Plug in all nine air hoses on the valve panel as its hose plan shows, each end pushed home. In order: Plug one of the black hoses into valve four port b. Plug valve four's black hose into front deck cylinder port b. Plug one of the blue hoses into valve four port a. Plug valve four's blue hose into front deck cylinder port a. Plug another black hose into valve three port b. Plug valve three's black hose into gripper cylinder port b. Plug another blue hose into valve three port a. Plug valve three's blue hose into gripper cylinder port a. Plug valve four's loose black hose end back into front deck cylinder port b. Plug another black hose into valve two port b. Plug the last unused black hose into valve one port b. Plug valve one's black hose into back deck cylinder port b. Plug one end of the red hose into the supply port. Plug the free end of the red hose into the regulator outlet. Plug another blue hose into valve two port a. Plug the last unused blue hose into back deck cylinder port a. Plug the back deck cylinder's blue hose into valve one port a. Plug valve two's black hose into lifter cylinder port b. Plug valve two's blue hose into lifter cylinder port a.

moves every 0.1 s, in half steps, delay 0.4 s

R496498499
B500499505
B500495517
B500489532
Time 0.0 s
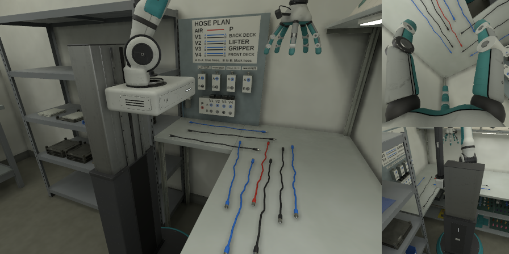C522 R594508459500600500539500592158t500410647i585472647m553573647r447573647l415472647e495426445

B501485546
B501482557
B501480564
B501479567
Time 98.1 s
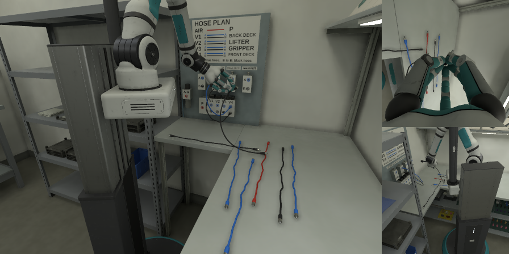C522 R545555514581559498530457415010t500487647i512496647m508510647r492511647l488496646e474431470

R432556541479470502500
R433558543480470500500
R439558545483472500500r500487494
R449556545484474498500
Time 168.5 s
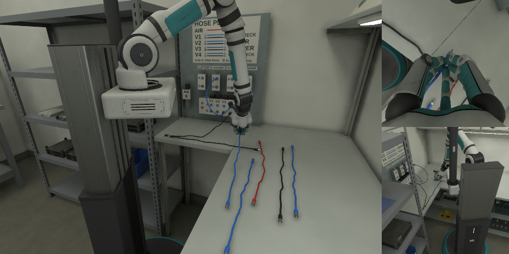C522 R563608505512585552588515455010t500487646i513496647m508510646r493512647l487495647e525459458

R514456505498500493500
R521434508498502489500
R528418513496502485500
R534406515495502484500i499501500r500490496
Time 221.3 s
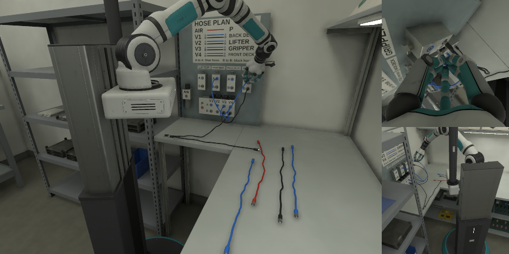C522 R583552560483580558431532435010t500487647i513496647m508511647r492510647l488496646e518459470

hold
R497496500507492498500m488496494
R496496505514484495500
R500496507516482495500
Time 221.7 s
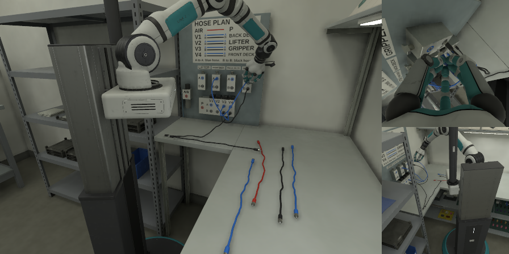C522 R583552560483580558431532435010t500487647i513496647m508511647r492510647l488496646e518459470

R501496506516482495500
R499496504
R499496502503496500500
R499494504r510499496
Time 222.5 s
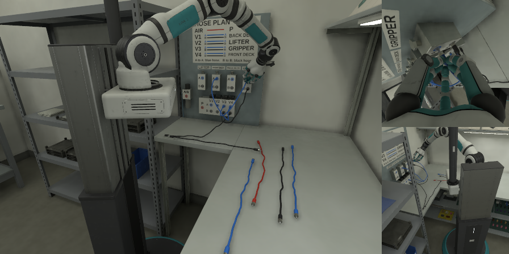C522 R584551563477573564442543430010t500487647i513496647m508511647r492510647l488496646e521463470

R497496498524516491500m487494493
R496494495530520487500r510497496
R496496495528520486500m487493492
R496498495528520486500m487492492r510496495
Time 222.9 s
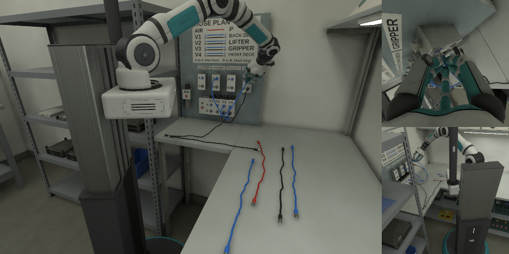C522 R584551564479571567441546433011t500487647i513496647m508512647r492512647l488496646e520462470

R498498496530520487500
R498496496530522487500r511495495
R497498498530522487500m488492492
R497498500530520487500m488492492
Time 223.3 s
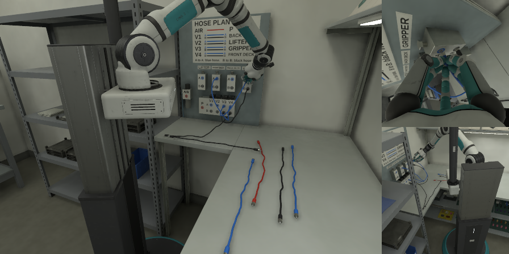C522 R583551564494558581438562451012t500487647i513496647m508512647r492512647l488496646e518456467

R499496502527518487500r511494494
R500496503517512490500m488492493
R502496504508506496500r511494494
Rm489492493r512494494
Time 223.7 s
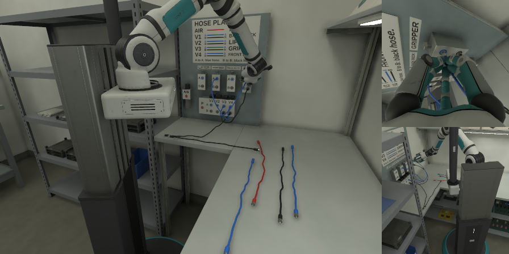C522 R583551562513537592439576478011t500487647i513496647m507511646r492512647l488496646e516454466

hold
Rm490493494
R503494510m490494494r513495494
R505494516
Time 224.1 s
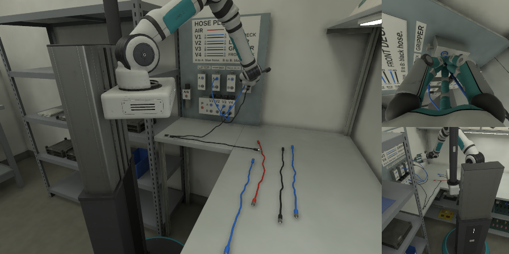C522 R583551562519530593440579487009t500487647i513496647m506510646r491511647l488496646e516454467

R506494519
R509492522m490495495
R509490524r514494494
R507494520
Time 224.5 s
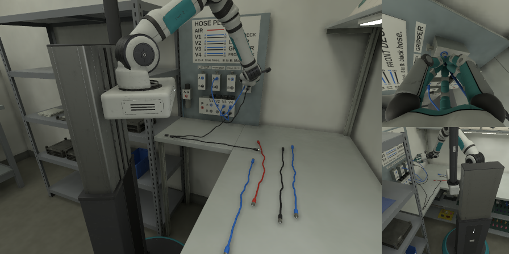C522 R584551562519530593440579487009t500487647i513496647m506509645r491511647l488496646e517455467

R506492522m490496496
R506492522
hold
Ri499500499m489497496r513495493
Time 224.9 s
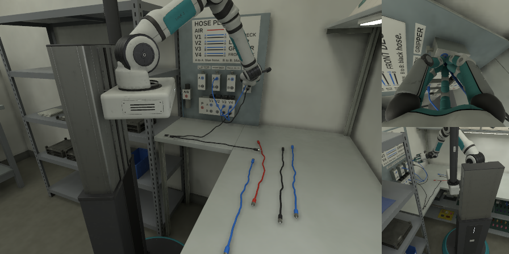C522 R585551563519530593440579487009t500487647i513496647m508509646r492510647l488496646e517456468

hold
Rm488497496
hold
R504492515m488498496
R498492509
R495494504r512494494
R494494498
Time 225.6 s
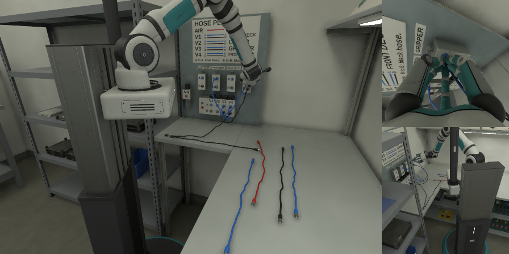C522 R584551564519531593440579486009t500487647i513495647m508509646r493511646l488496646e517456468

R494494495m487498496
R494494495
Rm487499495r511495494
Rm487500495r511495494
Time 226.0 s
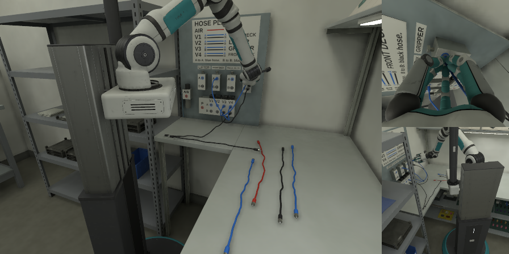C522 R584551563520530593440579487009t500487647i513495647m509509647r493510646l488496646e516455467

hold
hold
R498494499t500497500i503500500m489504495r508498494l497499500
R502494501t500493500i506499500m492508496r506502495l494498500
R502492501t500490500i509498500m495512496r502506495l491497500
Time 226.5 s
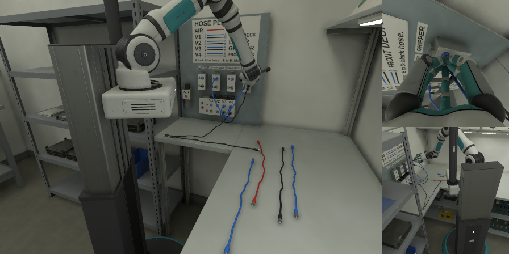C522 R584550563520529594441580488009t500487647i513495647m508509647r493510647l488496646e516454467

R500492500t500489500i511497500m498515496r499508496l489497500
R501492498t500489500i511496500m501517497r496510496l488496500
R501492496t500492500i509497500m503516498r495509498
R499492494m504513500r493508500
R499494494m505509502r493503504
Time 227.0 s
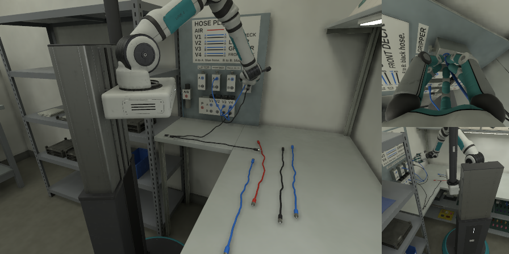C522 R584549563520529594441580488022t500479647i519494646m509515645r492517645l482494646e516454467

R500492497m505504503r495500504
R501492498m504496503r497498503
R500494497m503492503
Rm502492502r500499501
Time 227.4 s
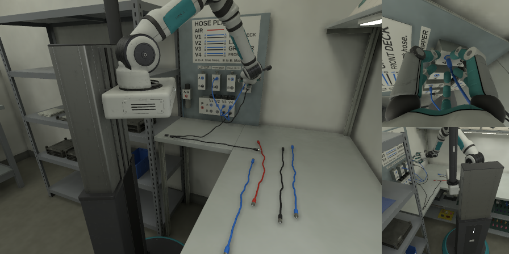C522 R585548563520529594441580488046t500470647i529491646m512531642r486526642l472491646e516454466

hold
hold
R499484482500502500500
R500470463500506500500
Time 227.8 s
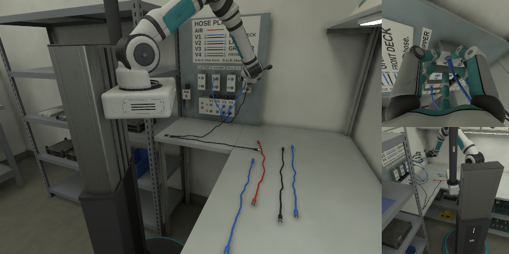C522 R585547563520529594441580488047t500470647i529491646m518528646r482525646l471490646e516453466

R499454444499512504500
R501442436501520508500
R501434436502526511500
R499436442501530516500
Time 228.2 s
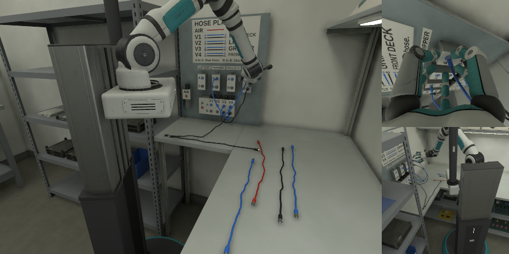C522 R586545561521529593440580489045t500470647i529491646m518525647r482525647l471490646e514450464

R498438446504532518500
R498440449506532519500
R496448455506530519500
R490456460506530519500
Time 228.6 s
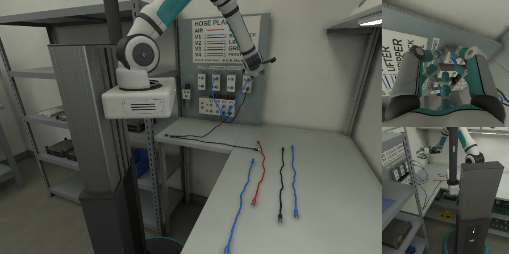C522 R587533547534531589434575500045t500470647i529491646m518525647r482525647l471490646e504437455

R482468467506530522500
R476480472507528525500
R468492479508524526500
R463502483507522528500
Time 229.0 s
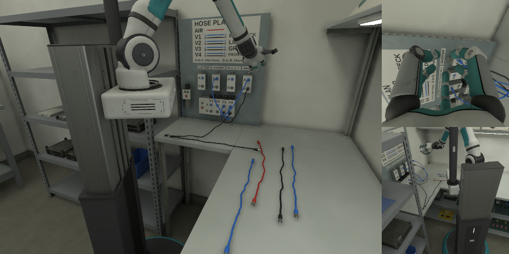C522 R587521537550534580426564519045t500470647i529491646m518525647r482525647l471490646e492428448

R460512487504522528500
R456518492504522528500
R450526497505520531500
R447530498505518531500
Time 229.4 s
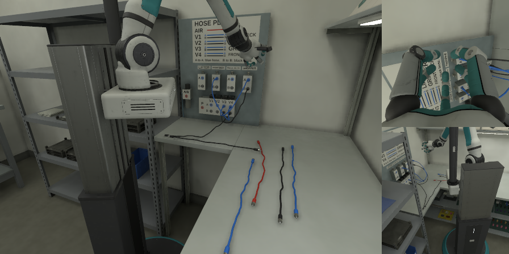C522 R582518531558540571421547538045t500470647i529491646m518525647r482525647l471490646e482423444

R447536501503518532500
R445540504501518533500
R442542507501518533500
R442542507501518533500
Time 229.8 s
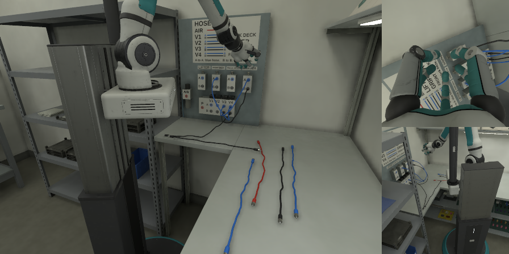C522 R573523529559550563419530551045t500470647i529491646m518525647r482525647l471490646e478422443

R444544505499516532500
R444544505499516532500
R444544505499518532500
R444542505499518532500
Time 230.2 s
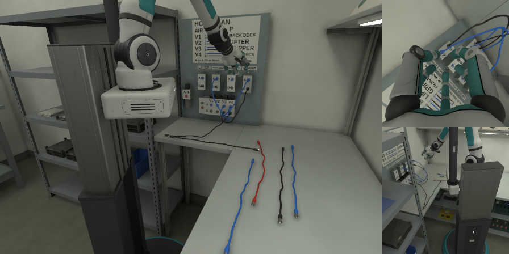C522 R560534530552565555424507564045t500470647i529491646m518525647r482525647l471490646e475422445

R444542505496518532500
R445542507496518532500
R447542508496520532500
R447540508495520531500
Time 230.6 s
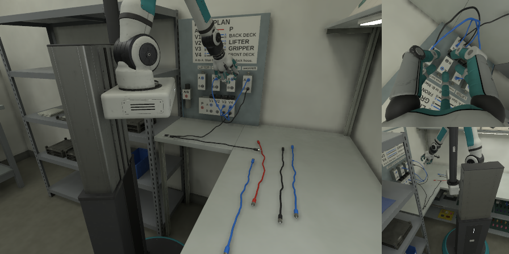C522 R547544531542577548434490574045t500470647i529491646m518525647r482525647l471490646e475422448

R448538506495520531500
R448540506495520531500
R451540506495520531500
R449540505493520530500
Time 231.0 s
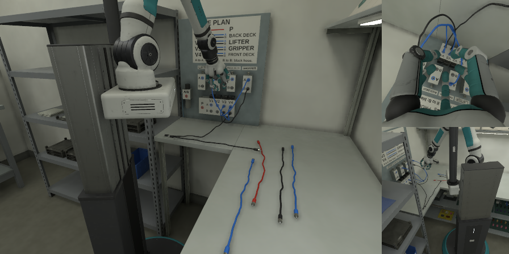C522 R535555533528587539450478584045t500470647i529491646m518525647r482525647l471490646e476424454

R450538503493520530500
R452538504493520530500
R454538505493520530500
R454538505491520528500
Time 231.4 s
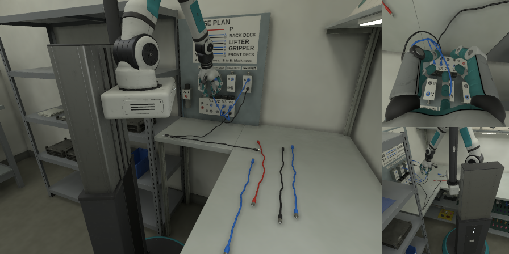C522 R523564534513594531470473592045t500470647i529491646m518525647r482525647l471490646e479428461

R453538503491520528500
R455538504491522528500
R455538504490522530500
R455536504489520529500
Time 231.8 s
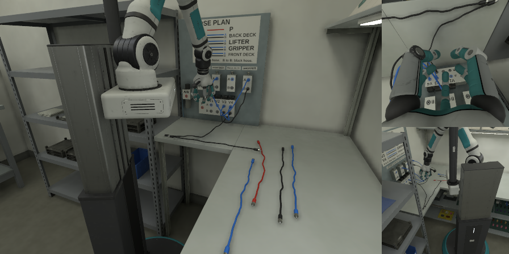C522 R512573535496597524491475597045t500470647i529491646m518525647r482525647l471490646e482432468

R455536504490520527500
R455536504490522527500t500502500i499500500m499498500r501498500l501501500
R456538502489522529500t500501500
R458538503490520527500t500504498i494502498m496495497r504494497l505502498
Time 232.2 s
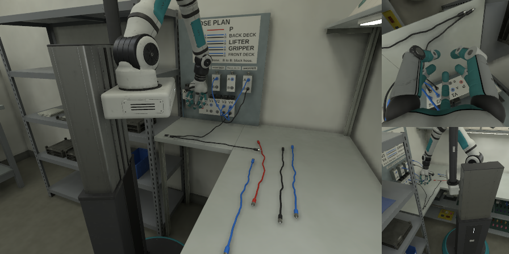C522 R501582536478596518512484598045t500470647i529491646m518525647r482525647l471490646e486439476

R458536503488520526500t500501500i499500500m499499500r501499500l501500500
R458534503488522526500m499499500r500499500
R463530503490518523500t500503499i497501499m498497499r502497499l503501499
R470524500491514518500t500500501i500500501m500500501r500500501l499500501
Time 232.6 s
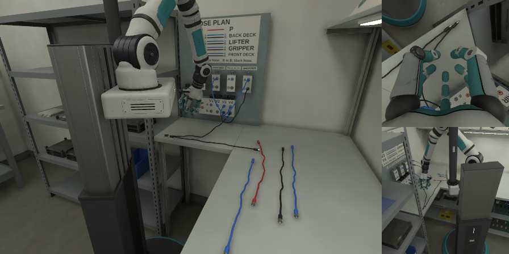C522 R491591537461591514530498595042t500471647i529491646m517524647r483524647l472491646e490447484

R480514500495510514500t500501500i499500500m499499500r501499500l501500500
R486510499497506508500t500503499i495502498m497496498r503496498l504501498
R491504498499502504500t500500501i500500501m500501500r499501500l500500501
Rt500499501i501500501
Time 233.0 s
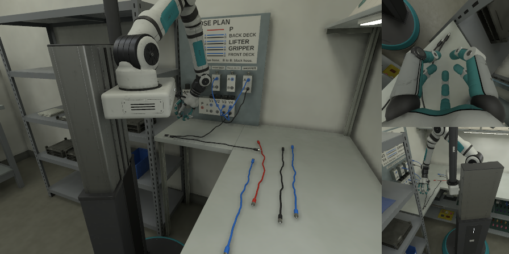C522 R482598538447584513543513589036t500473646i526491646m515521646r485521646l474492645e493455490

R500498497500500500500t500498501m502503502
hold
hold
hold
